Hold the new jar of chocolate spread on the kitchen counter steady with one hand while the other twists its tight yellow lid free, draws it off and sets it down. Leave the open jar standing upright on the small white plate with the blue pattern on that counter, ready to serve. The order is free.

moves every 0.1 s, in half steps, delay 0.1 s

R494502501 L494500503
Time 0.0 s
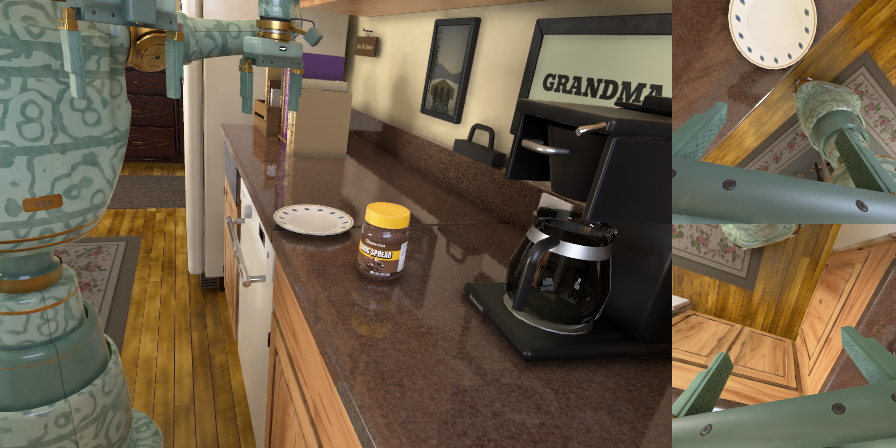C521 R434516397501600499565500576110e370466351 L469528474500600502435501424110e457490540

R496506499 L496502497
R496518499e528510530 L496514497e501534504
R496532497e528520529 L496528497e502554502
R496544497e532532526 L497540496e504566501
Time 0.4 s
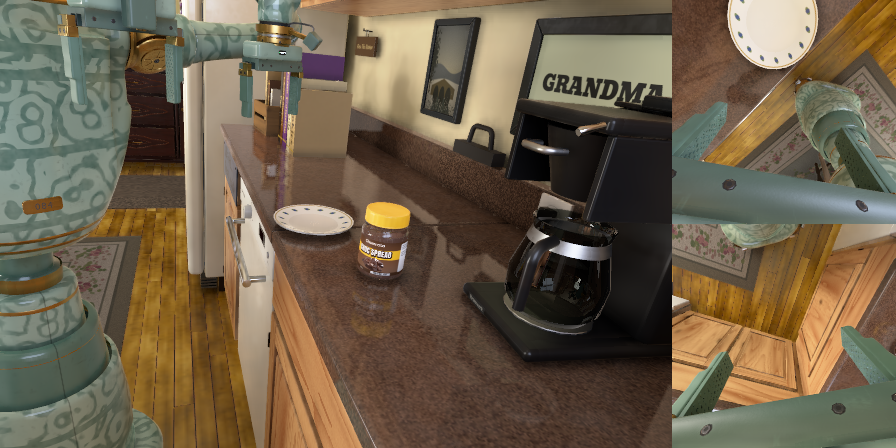C521 R434518397501600500565500576110e370466351 L468531474499600501435501424110e457492541

R496552499e533540524 L497548496e503568504
R496558499e535546521 L496556499e499568506
R494556499e537546519 L494552499500500500500e499566506
R494546499e535544520 L496542499e501562504
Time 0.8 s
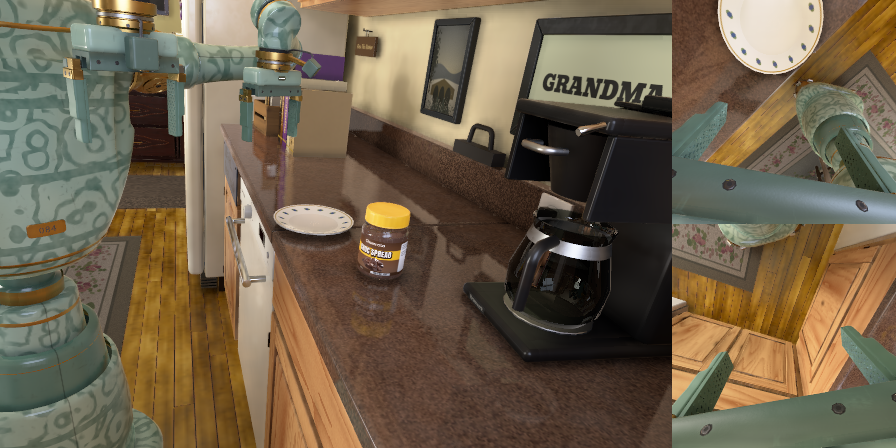C521 R434530397501600500565500576110e372475350 L469542473499600501435501424110e458505540

R496544499e535542520 L496540499e499558504
R496546501e537544519 L494542497e497556506
R494544501e535540520 L494540497e497552504
R494540499e533538520 L494534499e497550506
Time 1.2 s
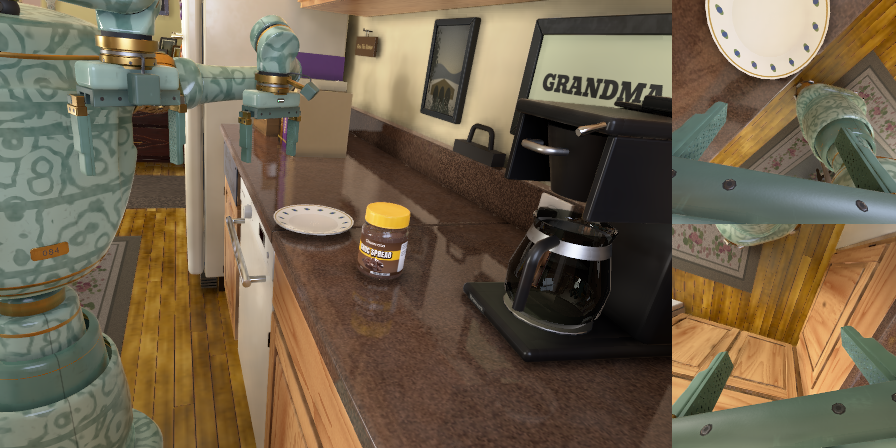C521 R434540397501600500565500576110e374484348 L469552473499600502435501424110e459516539

R494536499e533536518 L494532499e497548506
R494536501e533536520 L494534497e495546507
R494534501e533532520 L496530499e495542507
R494530501e531528520 L494524499e493540507
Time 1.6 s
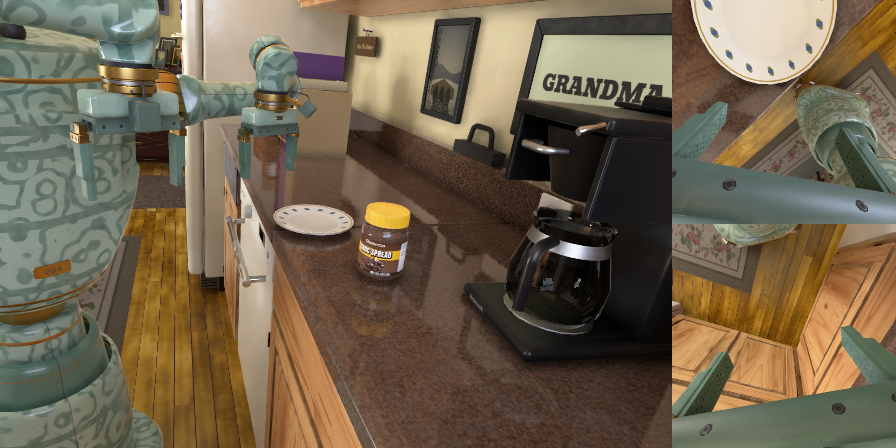C521 R434548397501600499565500576110e375491346 L469560473499600502435501424110e460525539

R494520501e529522522 L492514499e495538505
R492508501e526514525 L494504497498500500500e495526505
Le493512507
L494496499e491504507
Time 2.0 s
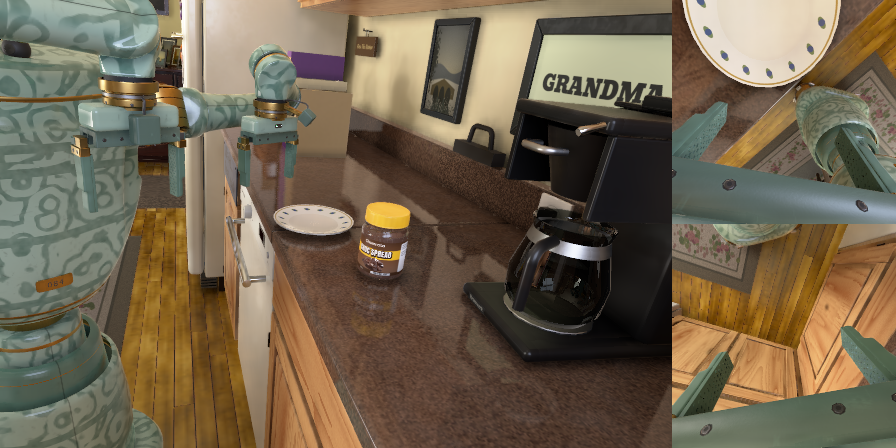C521 R434551397501600499565500576110e376495345 L469563473499600501435500424110e460532539

hold
Le493506507
L496502501
hold
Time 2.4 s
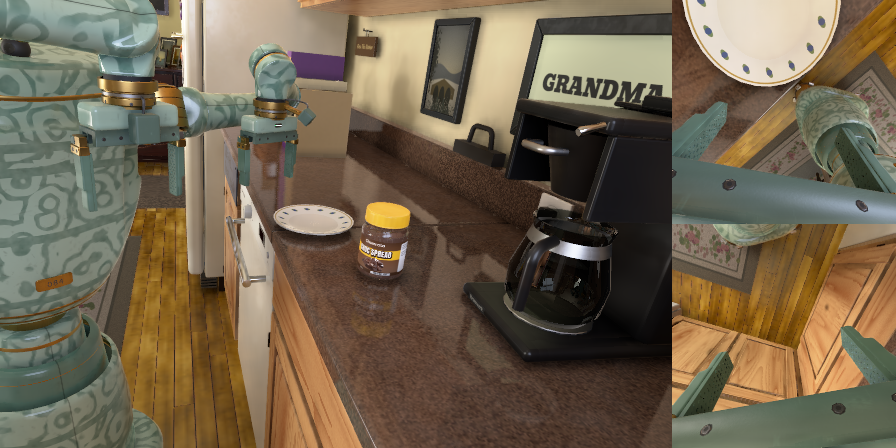C521 R434551397501600500565500576110e376495345 L468563473499600501435500424110e460531539

R498502500502502498500 L496498499502504500485
R508502499503512492500 L505496491502516500500
R520504497508526485500 L514492482500534500500
R536502497517544476500 L524488470500558500500
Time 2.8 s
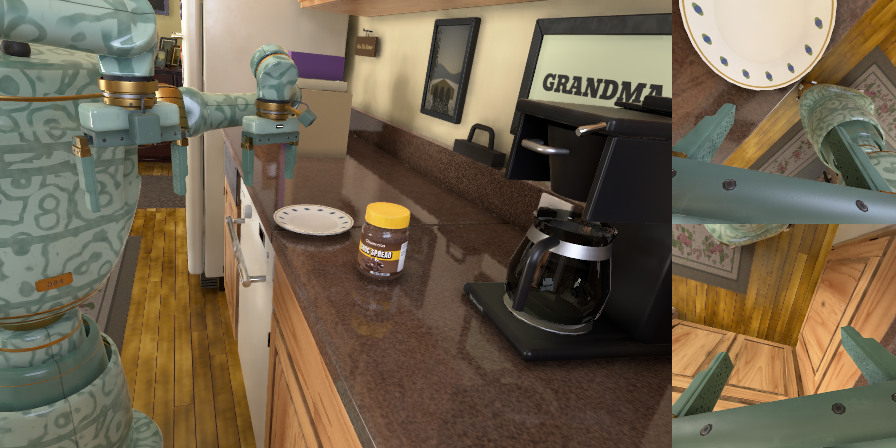C521 R435551397505600501570495571110e376496344 L470563473499600502428501430095e461531538

R552502497526560466500 L535486461500576500500
R564504495535572463500 L542484454500590500500
R572504496545576462500 L546484451498600500500
R574508496555574462500 L548482451498604498500
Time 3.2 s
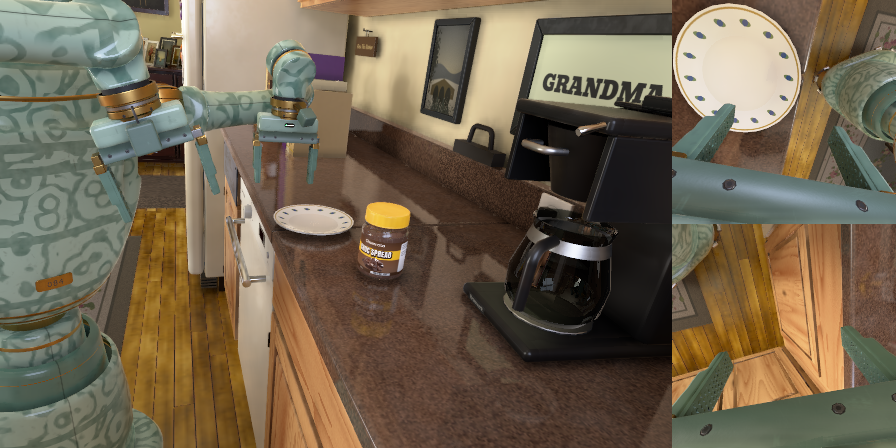C521 R449551396533593514589464527110e374504337 L479560464499600502401499484095e467528531

R572510496564572463500 L548482451500604498500
R572514496570568468500e523614489 L548482451500602498500
R572520496575560472500 L548484451498602500500e524496454
R572526496581554473500 L548484451500604498500e520488455
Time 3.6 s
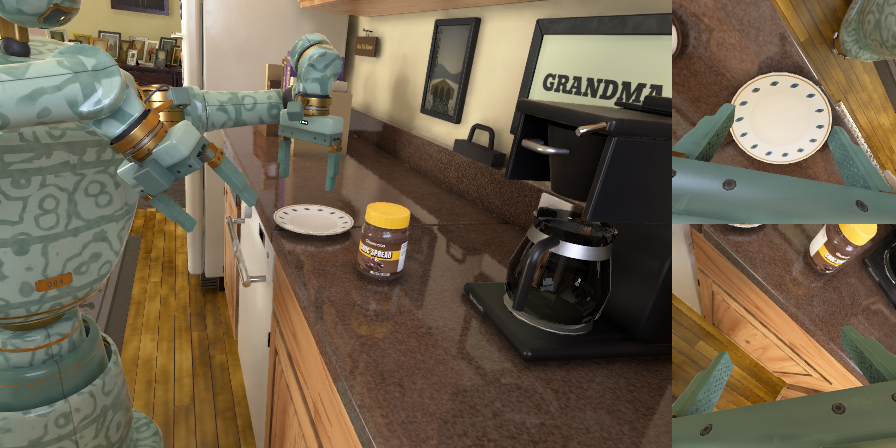C521 R465553395566570528574447458110e373523329 L491557454499600501419498559095e475526519

R568526497585548474500 L548482451500604498500e518490455
R560528496584538477500 L548482451498602498500e518492451
R554530495576528480500 L550482451498602498500e517490445
R544528494561520486500 L548482451498604498500e516494441
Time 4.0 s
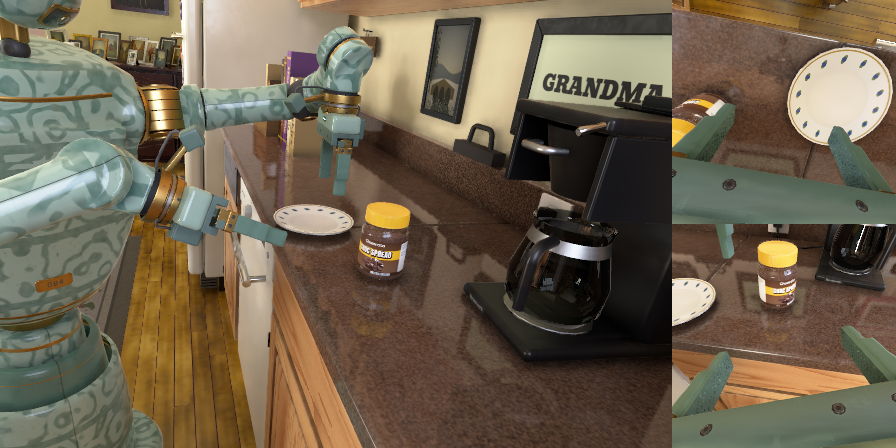C521 R481559394586536537546479414110e372555331 L503554443499600501485499599095e479521508

R533524493543512490500 L548484451500604498500e514500440
R524520497523506493500 L548484451500604498500e512502436
R516516498 L548482453498602498500e511508432
L542484456498596498500e507506432
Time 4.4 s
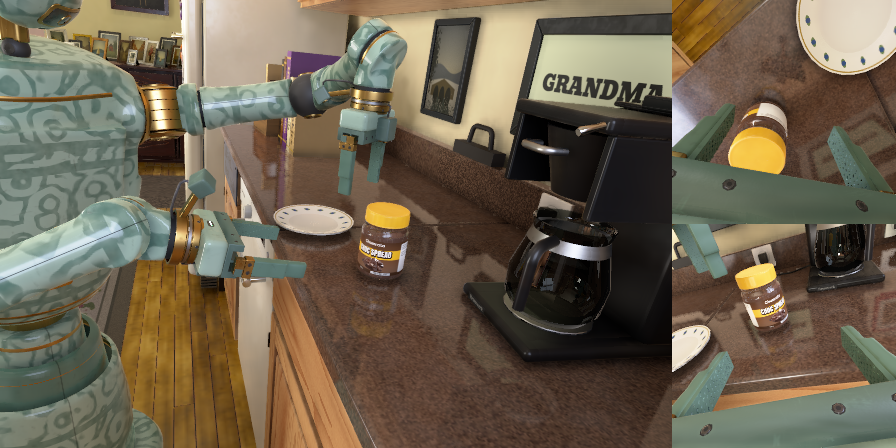C521 R488563393590521538539500408110e372573341 L514550433499600501560499580095e482518494

R498504500 L537488461498584498500e505508433
L531486463497564496500e502506437
L526490470499542496500e498506444
L521490477500522498500
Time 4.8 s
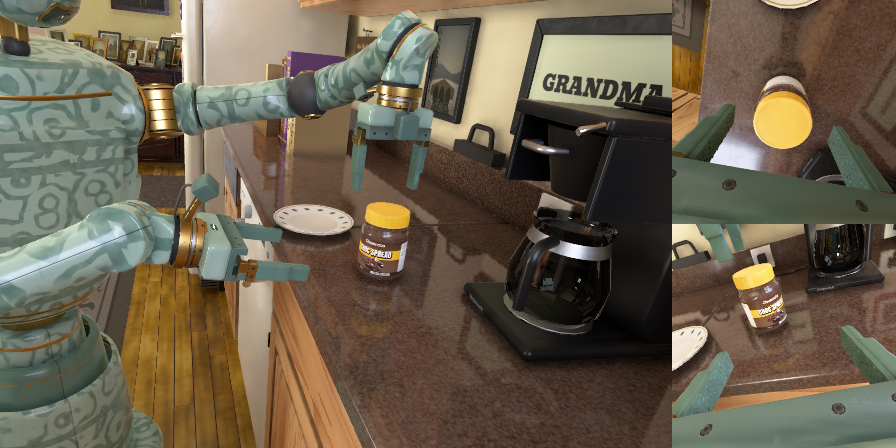C521 R489564393590521538539500408110e372573341 L523548424499600501593500536095e482516480

L512492484
L501494492
hold
hold
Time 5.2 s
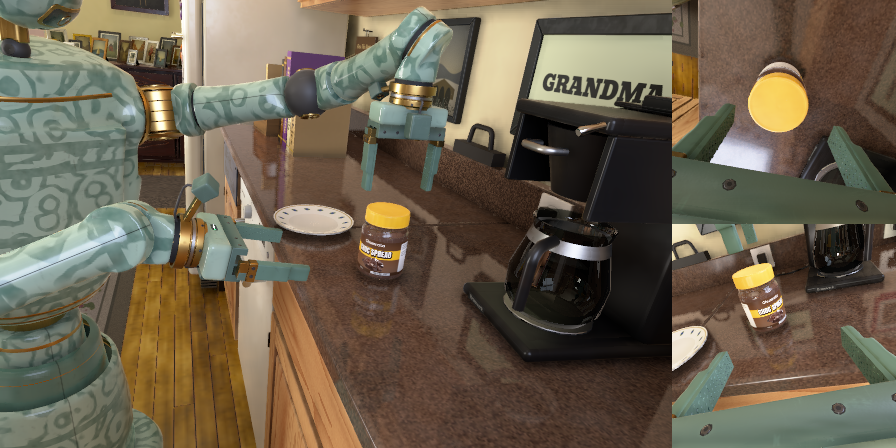C521 R489564393590521538539500408110e372574341 L527547421499600501595500530095e481515473

hold
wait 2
R492500501 L490498501
hold
hold
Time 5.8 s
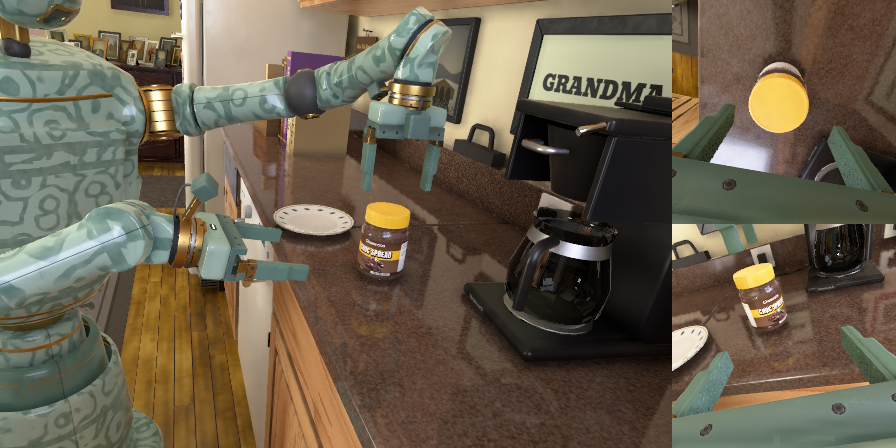C521 R489564393590521538539500408110e372574341 L527547421500600501595500530095e481515474

R494502499
hold
hold
L490504501500504498500
L488512502500508498500
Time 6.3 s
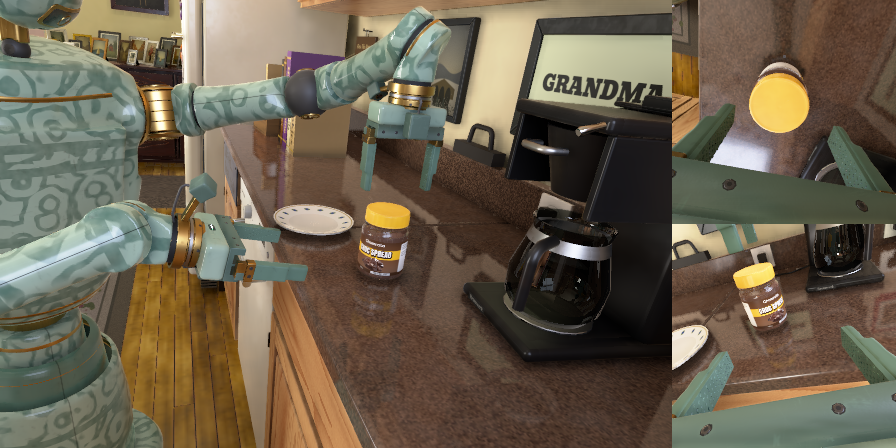C521 R488564393590521538539500408110e372574341 L526547421500600501595500530095e481515474

L488522502500514500500
L490530499500520500500
L490534499500522500500
R496500501 L490534501500520500500
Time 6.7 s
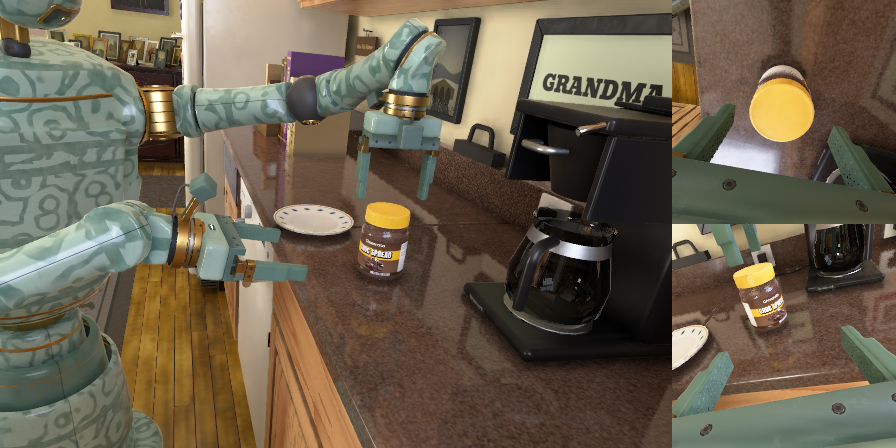C521 R488564393590521538539500408110e372574341 L525551421500600501598500520095e482519476

L492530501500514500500
L494524501500510498500
L494518499
L494510499
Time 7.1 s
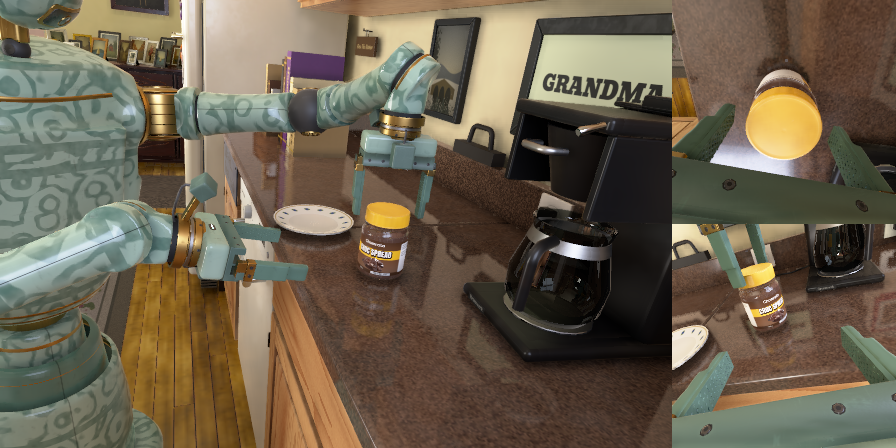C521 R488564393590521538539500408110e372574341 L525558422500600501600500508095e483525478

L496504501
hold
hold
hold
